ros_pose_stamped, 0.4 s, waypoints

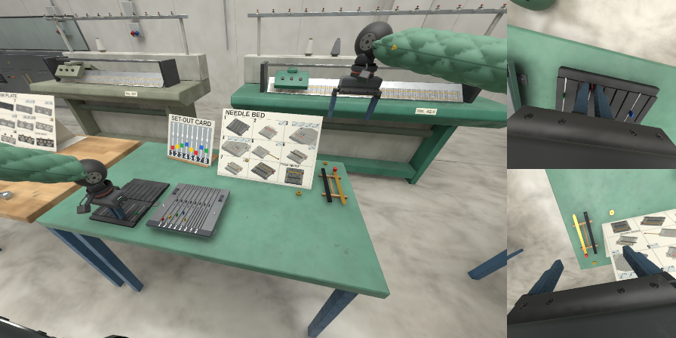R 803 -184 369, 0 0 -100, 0 100 0, 110. L 469 615 37, 0 0 -100, 0 100 0, 12. Base. Head 12 37. Camera 146 21 589, 78 16 -60, 20 -98 0
right_pose: {position: {x: 0.8034, y: -0.1836, z: 0.3688}, orientation: {x: 0.000, y: -1.000, z: 0.001, w: 0.001}}
right_gripper: {position: 0.1100}
left_pose: {position: {x: 0.4694, y: 0.6153, z: 0.0372}, orientation: {x: 0.000, y: 1.000, z: 0.002, w: 0.001}}
left_gripper: {position: 0.0118}
base: {forward: 0.0000, left: 0.0000, turn_left: 0.000}
head: {pan: 0.202, tilt: 0.639}

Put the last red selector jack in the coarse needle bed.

right_pose: {position: {x: 0.8026, y: -0.1838, z: 0.3693}, orientation: {x: 0.000, y: -1.000, z: 0.001, w: 0.000}}
left_pose: {position: {x: 0.4690, y: 0.6148, z: 0.0338}, orientation: {x: -0.004, y: 1.000, z: -0.001, w: 0.002}}
left_gripper: {position: 0.0000}
base: {forward: 0.0001, left: 0.0003, turn_left: 0.000}
